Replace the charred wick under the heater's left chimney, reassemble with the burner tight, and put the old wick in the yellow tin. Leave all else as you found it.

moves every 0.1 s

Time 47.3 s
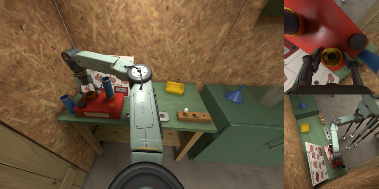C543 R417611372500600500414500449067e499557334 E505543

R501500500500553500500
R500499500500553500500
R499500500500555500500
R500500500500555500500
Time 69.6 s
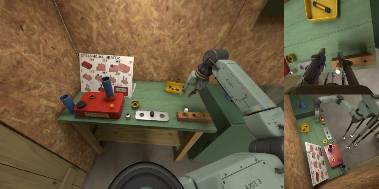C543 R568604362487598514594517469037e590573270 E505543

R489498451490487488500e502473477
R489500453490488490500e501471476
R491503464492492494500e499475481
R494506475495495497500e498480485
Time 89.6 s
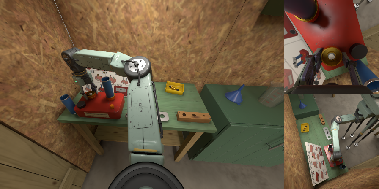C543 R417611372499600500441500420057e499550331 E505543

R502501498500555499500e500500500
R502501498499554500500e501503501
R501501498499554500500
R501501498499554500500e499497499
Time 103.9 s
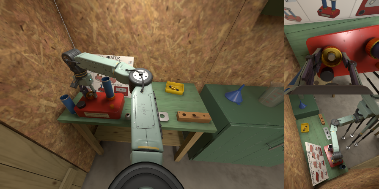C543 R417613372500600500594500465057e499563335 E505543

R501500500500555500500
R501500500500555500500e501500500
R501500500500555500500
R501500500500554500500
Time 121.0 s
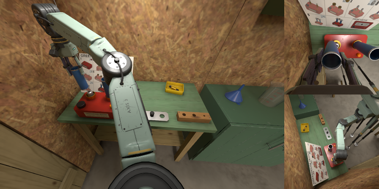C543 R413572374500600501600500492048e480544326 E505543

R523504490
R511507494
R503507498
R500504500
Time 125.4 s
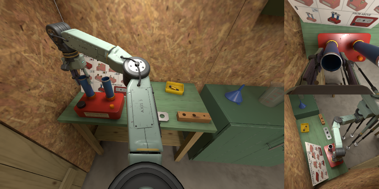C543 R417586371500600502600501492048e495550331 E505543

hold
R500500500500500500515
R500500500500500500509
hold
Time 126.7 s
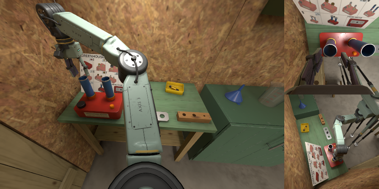C543 R419570369499600502600501492057e493543328 E505543

R530482482
R540496476
R546507476
R547514476
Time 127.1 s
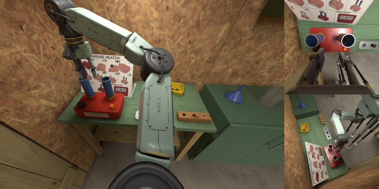C543 R437569360499600503600501492044e512541327 E505543

R547519478498500499500
R546522480
R547525482
R546525485e548511484
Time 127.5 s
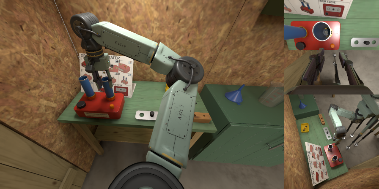C543 R457578351500600503600500492044e536547324 E505543

R546527487498500500500e549506477
R547528489e546510476
R547529491e543516476
R546529493e540508471
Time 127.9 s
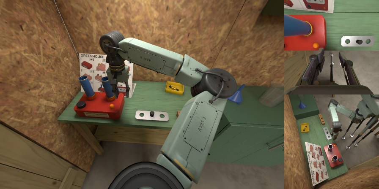C543 R478591347499600501600501492044e556552313 E505543

R546529495e536506469
R546529496499500499500
R545530499
R544530500499500500500
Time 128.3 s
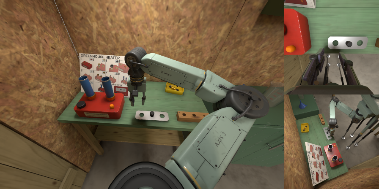C543 R498604346500600501600500492044e572558300 E505543

R544531501
R542531502
R535528502
R525523502
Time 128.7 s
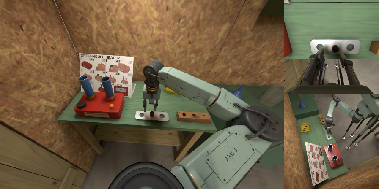C543 R514617347499600500600501492044e582568289 E505543

R514516501
R505510500
R501504500
R500502500
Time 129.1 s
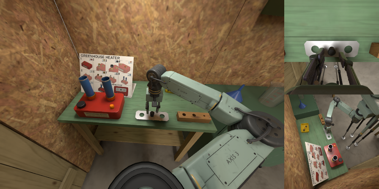C543 R517621347500600500600500492044e583571286 E505543

hold
hold
hold
R500512500500500500491
R500523500
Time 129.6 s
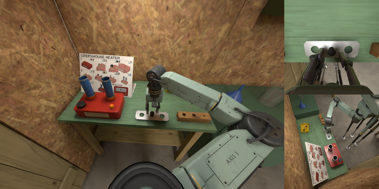C543 R517623347500600500600500492044e583572287 E505543

R500523500
R500516500
R500508500
R500503500
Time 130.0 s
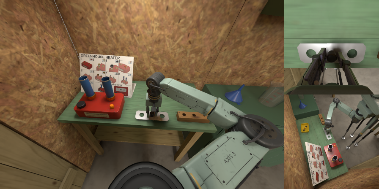C543 R517630347500600500600500492035e584576286 E505543

hold
R500500500500500500480
hold
hold
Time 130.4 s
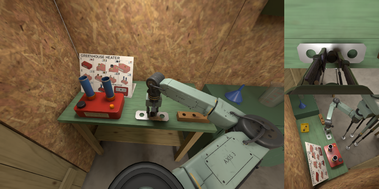C543 R517630347500600500600500492028e584576286 E505543

hold
hold
hold
hold
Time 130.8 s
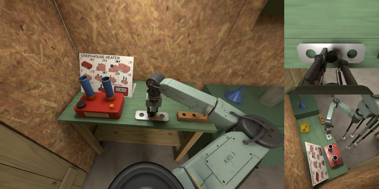C543 R517630347500600500600500492025e584576286 E505543

hold
R499488499
R496475498
R486464494
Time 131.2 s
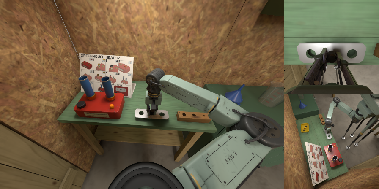C543 R515623346500600500600500492025e583573287 E505543

R475460490
R468461488
R465465488
R463467489
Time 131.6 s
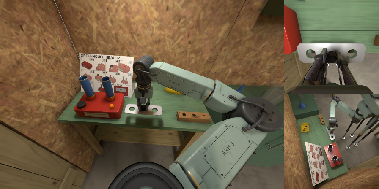C543 R501607341500600500600500492025e578563293 E505543

R461467490
R460467492
R460468494
R459469498
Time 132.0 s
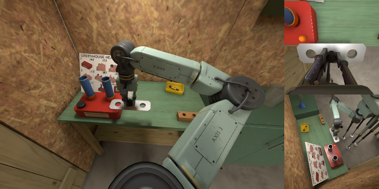C543 R483593338500600500600500492025e567552303 E505543

R458469502
R459470506
R460471510
R460472514e460479516
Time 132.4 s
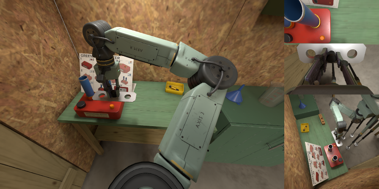C543 R465579341500600499600500492025e550542313 E505543

R461473519e458481515
R462474524e457485515
R464477527e456489514
R465480531e454491512
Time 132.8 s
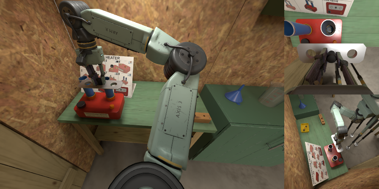C543 R449569351500600499600500492025e531535320 E505543

R467483534
R468487538
R471494537
R480504528
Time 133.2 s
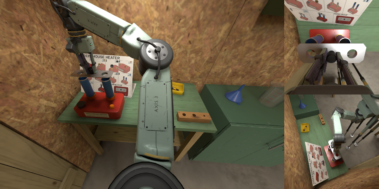C543 R435564367500600499600500492025e510535324 E505543

R488512518
R495513509
R499509503
R501504501
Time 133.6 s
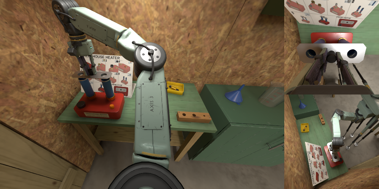C543 R433569370500600500600500492025e506537326 E505543

R501501500
hold
R500500500
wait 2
R500501500500499500500
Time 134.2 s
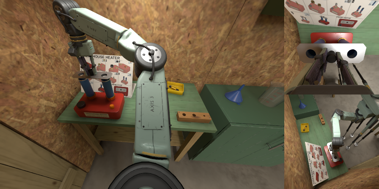C543 R433569370500600500600500492025e507538326 E505543

R500503500
R500507500
R500511500
R501510500
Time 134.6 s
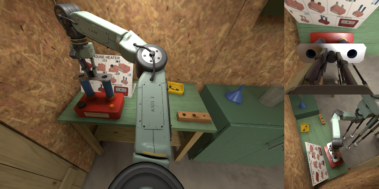C543 R433573370500600500600500493025e508539327 E505543

R501507500
hold
hold
hold
R500501500500500500515
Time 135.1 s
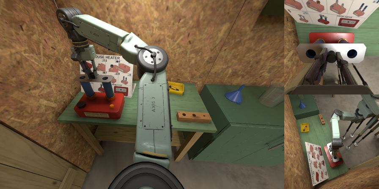C543 R433575370500600500600500493025e508540327 E505543

R500501500500500500509
hold
hold
hold
hold
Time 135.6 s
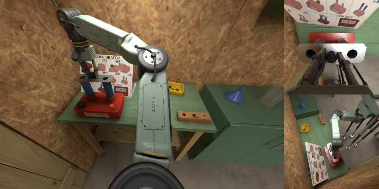C543 R433575370500600500600500493034e509540327 E505543

R500490500
R500480500
R499476499
R499478495500500500540
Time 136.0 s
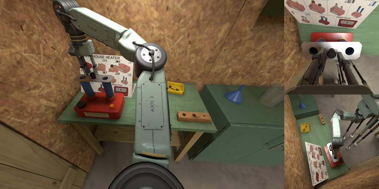C543 R433568370500600500600500493034e506537326 E505543

R499483483500500500540
R498487470500500499540
R497492460500500499540
R497496455500500500540
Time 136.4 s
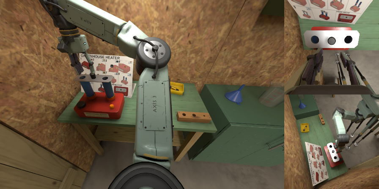C543 R432562358500600500600500493057e509533323 E505543

R497499455499500500533
R497500459499500500500e508504501
R498500471e504507504
R499501482
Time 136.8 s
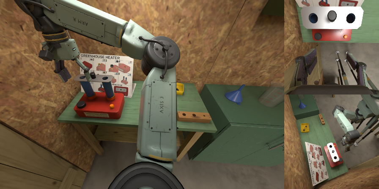C543 R431562341500600501600500493090e514533323 E505543

R499500492
R499500497
R500500499
hold
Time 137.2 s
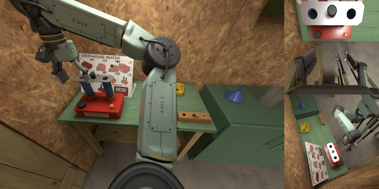C543 R431562339500600500600500493090e514533323 E505543

hold
hold
hold
hold
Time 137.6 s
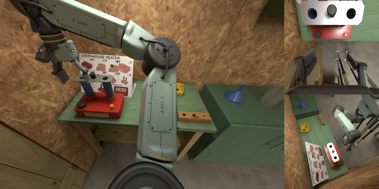C543 R431562339500600500600500493090e514533323 E505543

hold
hold
hold
hold
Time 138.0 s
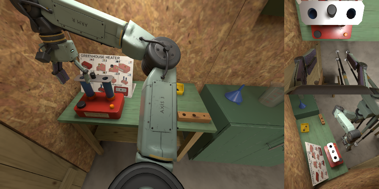C543 R431562339500600500600500493090e514533323 E505543

done
